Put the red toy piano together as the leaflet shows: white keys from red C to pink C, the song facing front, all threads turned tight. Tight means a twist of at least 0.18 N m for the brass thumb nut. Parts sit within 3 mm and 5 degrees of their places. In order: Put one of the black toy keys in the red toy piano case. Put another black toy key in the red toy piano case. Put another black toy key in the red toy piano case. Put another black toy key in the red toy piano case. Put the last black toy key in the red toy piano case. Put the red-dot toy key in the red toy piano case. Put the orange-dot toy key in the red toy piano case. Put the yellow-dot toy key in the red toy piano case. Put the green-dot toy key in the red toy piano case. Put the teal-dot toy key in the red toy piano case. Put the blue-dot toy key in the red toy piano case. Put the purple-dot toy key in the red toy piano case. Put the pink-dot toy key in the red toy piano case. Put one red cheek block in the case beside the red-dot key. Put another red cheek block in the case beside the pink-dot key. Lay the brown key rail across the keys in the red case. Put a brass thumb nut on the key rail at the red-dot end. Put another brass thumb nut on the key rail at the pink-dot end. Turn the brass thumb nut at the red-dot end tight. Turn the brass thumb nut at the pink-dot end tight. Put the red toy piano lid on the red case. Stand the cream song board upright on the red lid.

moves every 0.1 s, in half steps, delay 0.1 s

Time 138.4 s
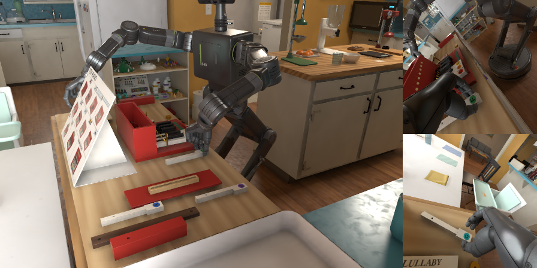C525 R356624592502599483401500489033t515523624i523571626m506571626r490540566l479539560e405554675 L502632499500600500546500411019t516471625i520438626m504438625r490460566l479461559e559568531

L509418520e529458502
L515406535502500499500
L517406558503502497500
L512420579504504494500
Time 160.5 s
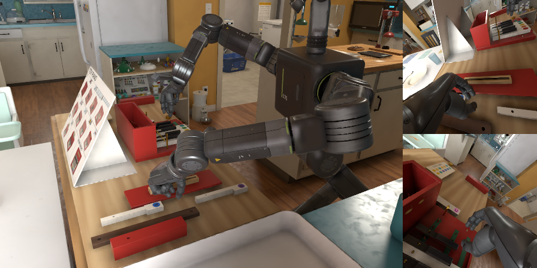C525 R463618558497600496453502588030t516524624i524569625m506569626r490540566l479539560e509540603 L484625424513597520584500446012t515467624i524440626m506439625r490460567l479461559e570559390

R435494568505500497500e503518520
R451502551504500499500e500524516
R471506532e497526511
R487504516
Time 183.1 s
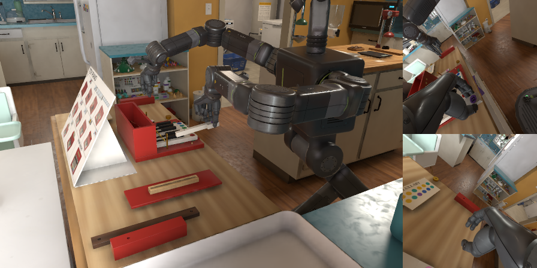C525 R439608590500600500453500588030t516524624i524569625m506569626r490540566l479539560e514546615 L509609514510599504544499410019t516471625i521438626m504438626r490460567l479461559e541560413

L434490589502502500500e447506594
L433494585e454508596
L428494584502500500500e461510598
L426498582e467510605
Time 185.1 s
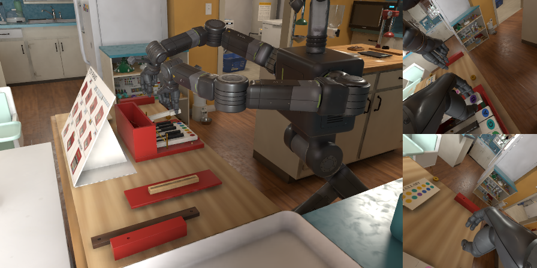C525 R439608590500600500453500588030t516524624i524569625m506569626r490540566l479539560e514546615 L472614554511599505544500410019t516471625i521438626m504438626r490460567l479461559e523568466

L503496497
hold
hold
L503500497502498500500
L503504497504496499500
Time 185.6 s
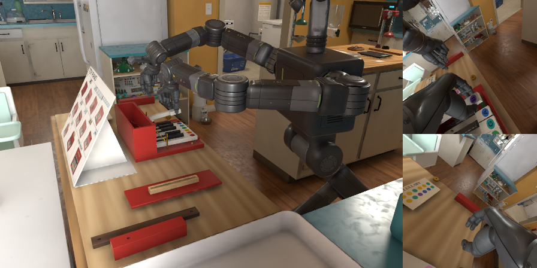C525 R439608590500600499453500588030t516524624i524569625m506569626r490540566l479539560e514545615 L473614553511599505544500410019t516471625i521438626m504438626r490460567l479461559e523568466

L503504495504496499500
L503502497504496499500
L501504498
L502506500
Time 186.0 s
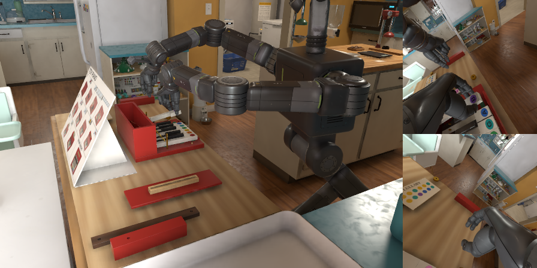C525 R439608590500600500453500588030t516524624i524569625m506569626r490540566l479539560e514545615 L473615553512599508546502411019t516471625i521438626m504438626r490460567l479461559e523569464

L502506500
L503504497
L503504497
L503506497499500502500
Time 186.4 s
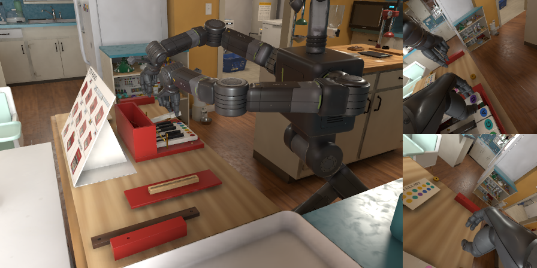C525 R439608590500600499453500588030t516524624i524569625m506569626r490540566l479539560e514545615 L473616553512599508546502411019t516471625i521438626m504438626r490460567l479461559e523570464

L506514500496500509500e499494502
L509522502493500514500
L506520500495500512500
L504514499
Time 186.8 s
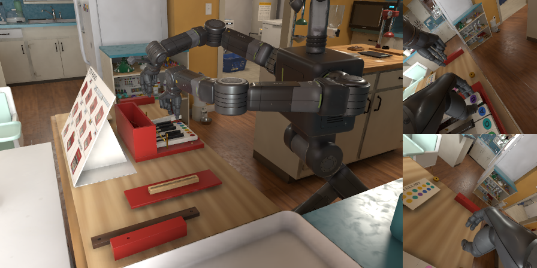C525 R439608590500600499453500588030t516524624i524569625m506569626r490540566l479539560e514545615 L473620553506600505546502411019t516471625i521438626m504438625r490460567l479461559e523569463

L502510500
L504510499
L504508499
hold
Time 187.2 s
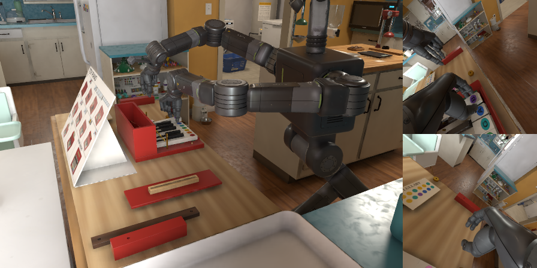C525 R439608590500600499453500588030t516524624i524569625m506569626r490540566l479539560e514545615 L473623554505600505546502411019t516471625i521438626m504438625r490460567l479461559e523571463

hold
L502498500
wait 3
Rt499498500i500501500m500501499 Lt499498500i500501500m499500500
Lt500499500i500501500m500501500
Rm500501500 Lt500501500i500499500m500499500
Lt500501500i500499500m500499500
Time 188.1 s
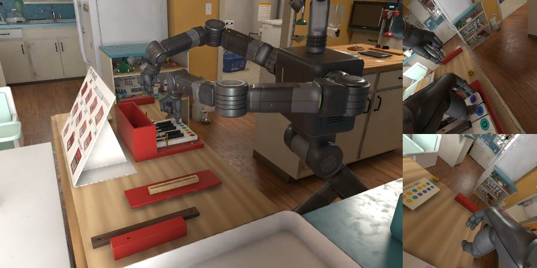C525 R439608590500600499453500588032t515523624i524570625m506570625r490540566l479539560e514545615 L473623554505600505546502411021t516473625i522437626m504437626r490460567l479461559e523571464

L503494497t500502500i500498500m500498500
L503488497t500503500i499498500m500497500
L501476498t500504499i500494499m501495499
L502464500t500502499i501496499
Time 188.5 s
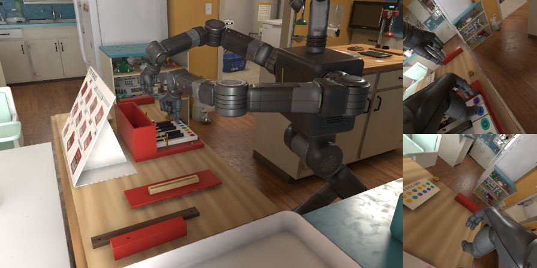C525 R439608590500600500453500588033t515523624i524570625m506571625r490540566l479539560e514546615 L473622554505600505546502411027t515475625i521434626m504434626r490460567l479461559e523571463

R506498492 L503460489i502497499m502498499
R510500483 L508466473t500499500
R517516469 L510472448498500500500i501500500m501500500e503474454
R524540455 L512472423497500503500e507474430
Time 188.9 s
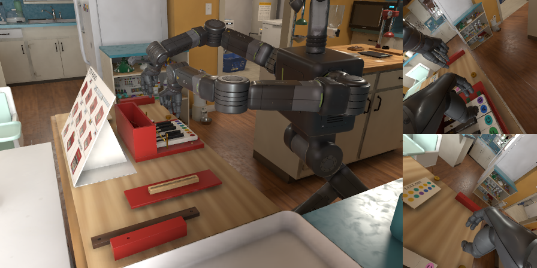C525 R440609588500600499453500588033t515523624i524570625m506571625r490540566l479539560e514545615 L474616550504600505546502411031t515476625i523430625m506431625r490460567l479461559e523567461

R532560445502502500500 L514468406e512474417
R534564440 L516466401499498502500e517482411
R530554447 L517460403499498502500e522478416
R526544463 L517456405497500503500
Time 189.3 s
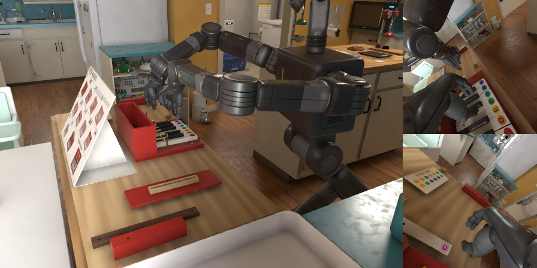C525 R446621577500600500453500588033t515522624i524570625m506571625r490540566l479539560e510548610 L476610532502600503547502412030t516476625i523431625m506431625r490460567l479461559e525562444

R516524480 L514450408
R510512491 L515454410496500501500
R503500495 L513458419
L511474437498500500500
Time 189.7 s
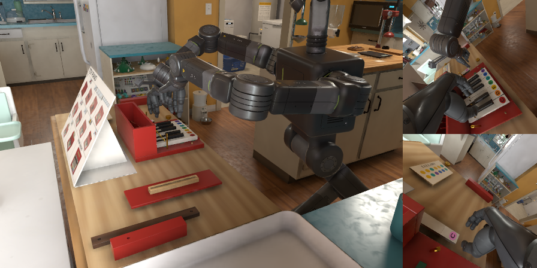C525 R449626573500600500453500589033t515522624i524570625m506571625r490540566l479539560e508551608 L478600513500600501547501412030t516476625i523431625m506431625r490460567l479461559e531558428

L507488461498500500500
L504496483
hold
hold
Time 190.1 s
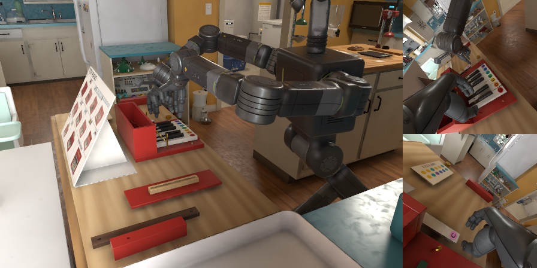C525 R448626573500600500453500588033t515522624i524570625m506571625r490540566l479539560e508551608 L479598507500600500547500412030t516476625i523431625m506431625r490460567l479461559e535558422

hold
R493496489496500509500
R482498478490500517500
R479506472489500521500e497504495
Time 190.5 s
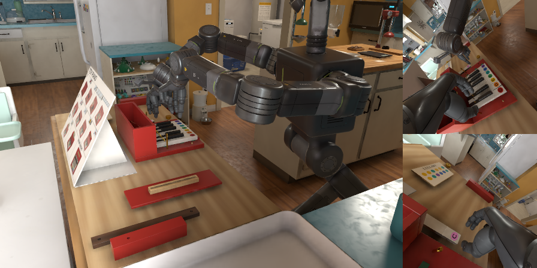C525 R447626572496600498454500589033t515522624i524570625m506571625r490540566l479539560e508551608 L479598507500600500547500412030t516476625i523431625m506431625r490460567l479461559e535558422

R479512474489500521500
R487518483493500514500
R496522493
R502516500500498502500
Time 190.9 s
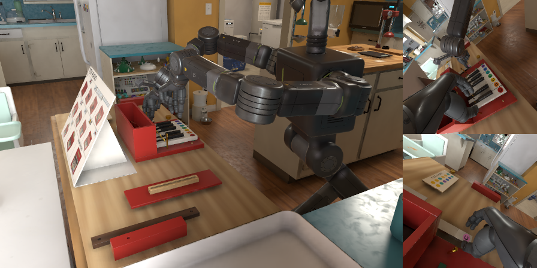C525 R443629567485599492454500589033t515522624i524570625m506571625r490540566l479539560e507553607 L479598507500600500547500412030t516476625i523431625m506431625r490460567l479461559e535558422

R500506502500496502500
R498498507500492500500
R496496509500488500500
R494496510500488500500
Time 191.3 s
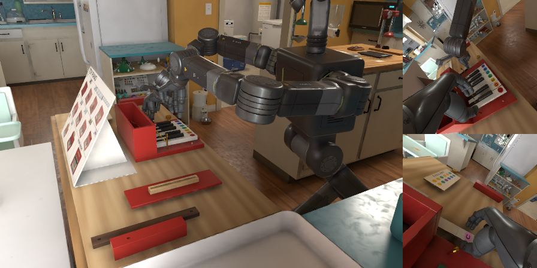C525 R442631568485599492450500587033t515522624i524570625m506571625r490540566l479539560e507554608 L479598507500600500547500412030t516476625i523431625m506431625r490460567l479461559e535558422

R496498509500488500500
R499500504
R505502497
R506502492
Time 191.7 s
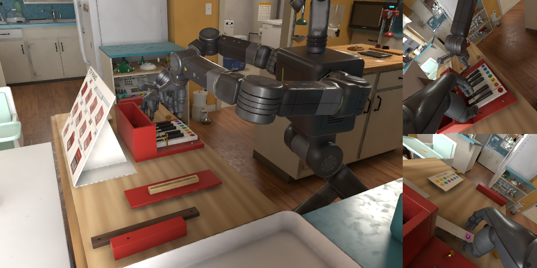C525 R441631570486599490445500583033t515522624i524570625m506571625r490540566l479539560e509554610 L479598507500600500547500412030t516476625i523431625m506431625r490460567l479461559e535558422

R504500493
R503498495
hold
hold
Rt501510500i497491500m498492500
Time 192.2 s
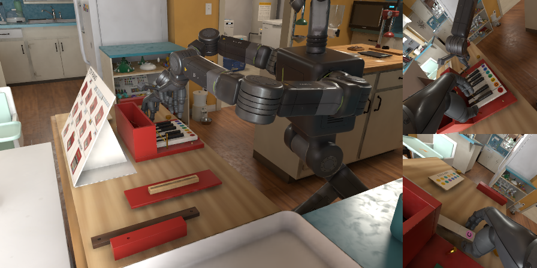C525 R442632569486599491445500583033t515522624i524570625m506571625r490540566l479539560e508555610 L479598507500600500547500412030t516476625i523431625m506431625r490460567l479461559e535558422

hold
Ri498492500
Rt501506500i500494500m499496500
Rt501510499i500492499m499494499
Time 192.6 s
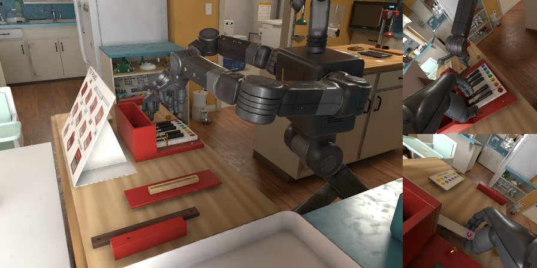C525 R442632569486599491445500583021t515528625i521564626m504565626r490540566l479539560e508555610 L479598507500600500547500412030t516476625i523431625m506431625r490460567l479461559e535558422

Rt502514498i500489498m499492498
Rt502518496i499488496m500491496
Rt502521494i499487495
Rt503524492i499489496m501491494
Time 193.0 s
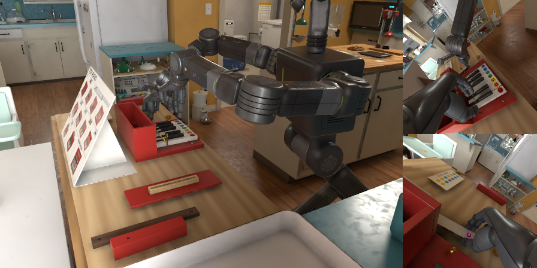C525 R442631569486599490445500583019t515528626i521562626m503563626r490540566l479539560e508555610 L479598507500600500547500412030t516476625i523431625m506431625r490460567l479461559e535558422

hold
hold
hold
R507474502 L502496475t499503500i500497500m500497500
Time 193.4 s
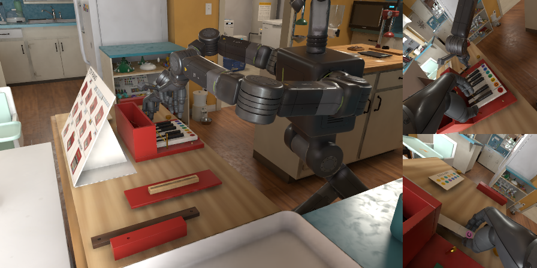C525 R442632569486599490444500583018t516530625i521563626m503563625r490540566l479539560e508555610 L479598507500600500547500412030t516476625i523431625m506431625r490460567l479461559e535558422

R515448509e514472515 L500496451t499507500i500493500m500492500e517502471
R536424520501502498500e529460532 L498506418500500502500m500493500e531508451
R557414531503504495500e540462546 L497518398499500504500e539518443
R573414537503504495500e549468556 L497528387497500505500e545526439
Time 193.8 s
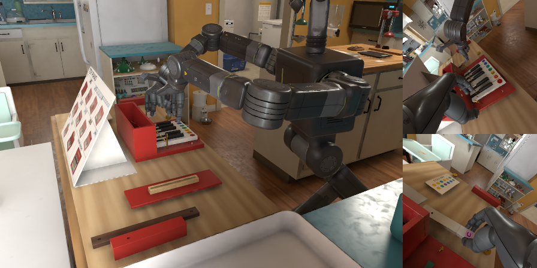C525 R446621572487599491445500584018t517530625i521563626m503563624r490540566l479539560e511550613 L478599495499600500547500412043t515482625i523424625m506424625r490460567l479461559e538558416

R583418535502504493500e550472553 L496530386497500505500e544524446
R590426521504506491500e543472539 L494530386497500505500
R588430497506506490500 L494528386497500505500
R571448453505508488500 L494528384497500505500
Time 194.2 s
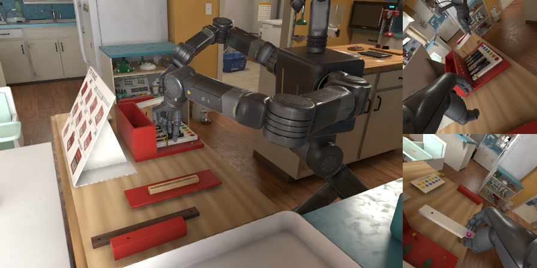C525 R463606578491599493448501586018t517530625i521563626m503563624r490540566l479539560e521544624 L477605472496600498547500412044t514483625i523424625m506423625r490460567l479461559e548563404

R548472418505508488500 L496530384497500505500
R520516408503506489500e448478416 L496526384497500505500
R503554421502504493500 L496524384497500505500
R499566453501504496500 L496522384495500505500
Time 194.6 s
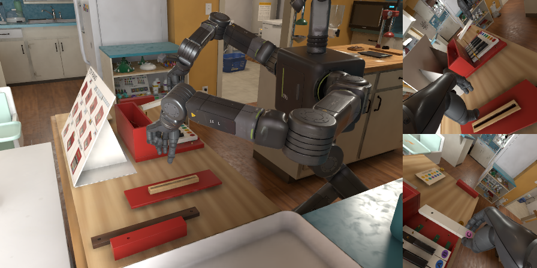C525 R471604563497600497452502588018t517530625i521564626m503563624r490540566l479539560e517538615 L476611449492600496547501412044t514483625i523424625m506423625r490460567l479461559e557569397

R499554480 L496518386495500505500e530508480
R501528498 L497514387495500505500e523504486
R502510501 L497514387497500505500e520508491
R502498501 L496512386497500505500e511510495
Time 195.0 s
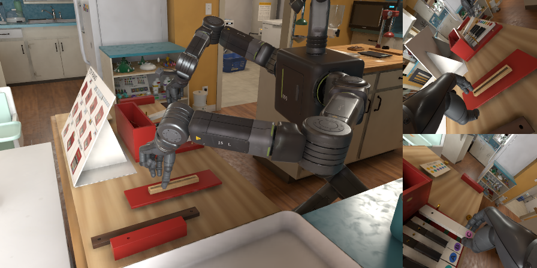C525 R470613559499600497454502589018t517530625i521564626m503563624r490540566l479539560e511542607 L474615425489599494547500412044t514483625i523424625m506423625r490460567l479461559e564571392

L498516383497500505500e506512499
L496510384497500505500e495506503
L497508387e482502511
L498510410497500503500
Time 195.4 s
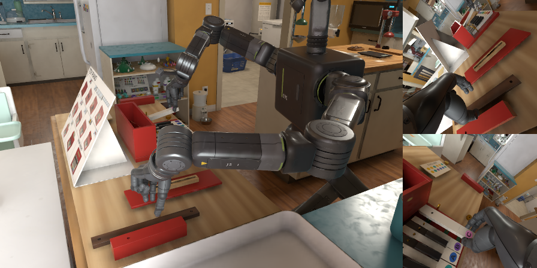C525 R471613559499600497453502589018t517530625i521564626m503563624r490540566l479539560e511541607 L473619401486599493547501412044t514483625i523424625m506423625r490460567l479461559e565573392

L499510436
L500508467498500500500
L500500490
hold
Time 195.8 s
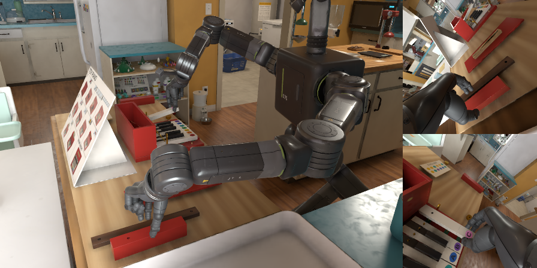C525 R471613559499600497453502589018t517530625i521564626m503563624r490540566l479539560e511542607 L473621389485599492547501412044t514483625i523424625m506423625r490460567l479461559e561574394

hold
hold
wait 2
R499500504 L501498504
hold
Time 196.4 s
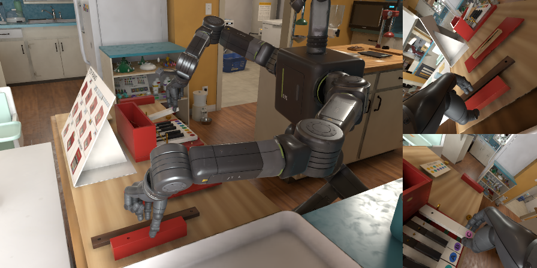C525 R471613559499600497453502589018t517530625i521564626m503563624r490540566l479539560e511542607 L473621389485599492547500412044t514483625i523424625m506423625r490460567l479461559e561574394

hold
hold
R503500503501496504500
R503502503500494506500
R502502501500492508500
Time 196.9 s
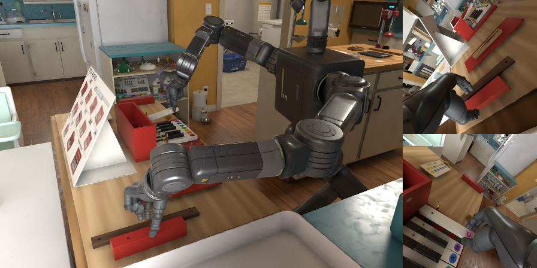C525 R470613559498600497453501588018t517530625i521564626m503563624r490540566l479539560e511542608 L473621389485599492547500412044t514483625i523424625m506423625r490460567l479461559e561574394

R502502501498492509500
R502502501500494508500
R502502501500496506500
R502504501
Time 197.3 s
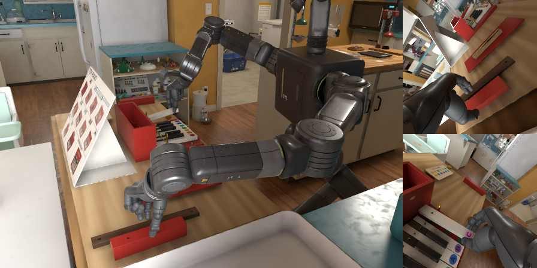C525 R470614559492600497448499586018t517530625i521564626m503563624r490540566l479539560e512542610 L473621389485599492547500412044t514483625i523424625m506423625r490460567l479461559e561574394

R500506502
R500506502
R502504501
R502504501
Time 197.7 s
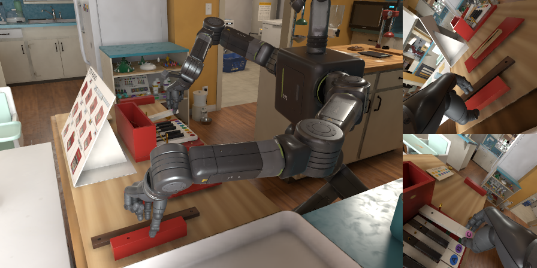C525 R470616559491600497448498585018t517530625i521564626m503563624r490540566l479539560e511543610 L473621389485599492547500412044t514483625i523424625m506423625r490460567l479461559e561574394

R502506501
R505516503496500507500
R507524504491498515500
R508524506493498512500
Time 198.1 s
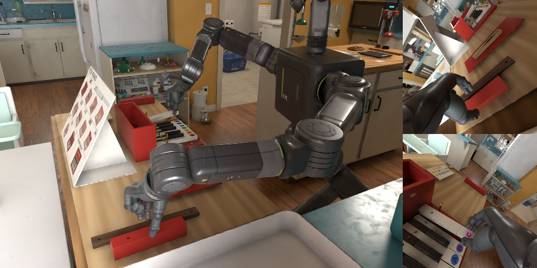C525 R470618559490599496448498585018t517530625i521563626m503563624r490540566l479539560e511544610 L473621389485599492547500412044t514483625i523424625m506423625r490460567l479461559e561574394

R503516505
R501512504
R500512502
R502510501
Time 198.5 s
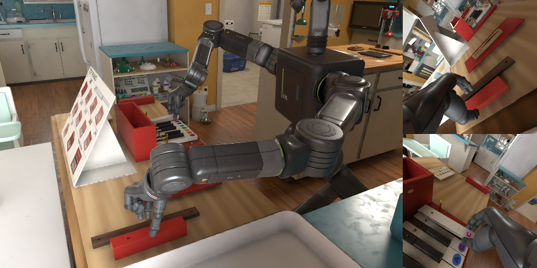C525 R471622560485599493447498585018t517530625i521563626m503563624r490540566l479539560e511547612 L473621389485599492547500412044t514483625i523424625m506423625r490460567l479461559e561574394

R502506501
hold
hold
Rt499502500i500498500m500500501
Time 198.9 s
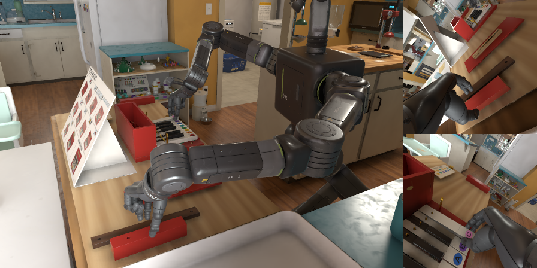C525 R471623560485599493447498585018t517530625i521564626m503563624r490540566l479539560e511548612 L473621389485599492547500412044t514483625i523424625m506423625r490460567l479461559e561574394

Rt500499500i500499500m500499500
Ri500501500m500501500
Rt500499499i500501499m500501499
Rt500498499i500502499m500502499
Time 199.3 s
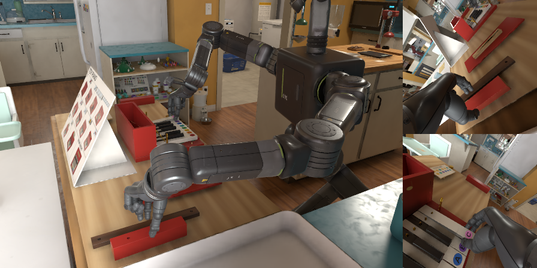C525 R471623560485599493447498585022t517528626i521565627m503564625r490540566l479539560e511548612 L473621389485599492547500412044t514483625i523424625m506423625r490460567l479461559e561574394

Rt500497500i499502500m500502500
Rt499493500i500505500m501507501
Rt498494500i502503500m502506501
Rm502503500
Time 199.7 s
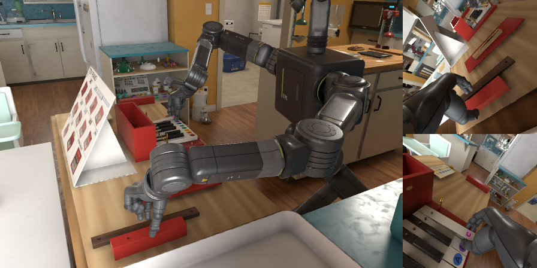C525 R471624560485599493447498585030t517524625i521569626m504569625r490540566l479539560e511548612 L473621389485599492547500412044t514483625i523424625m506423625r490460567l479461559e561574394

Rt498498499m502499500
Ri501500499m501498500
Rt499500499
R500494502t500502500
R500488502e501490496
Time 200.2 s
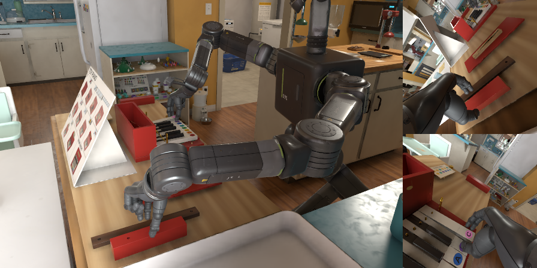C525 R471624560485599493447498585033t515522624i523570625m506569625r490540566l479539560e511548612 L473621389485599492547500412044t514483625i523424625m506423625r490460567l479461559e561574394

R500476502e506480499
R502464501t500501500e508478500
R496466509e511488510
R484476525
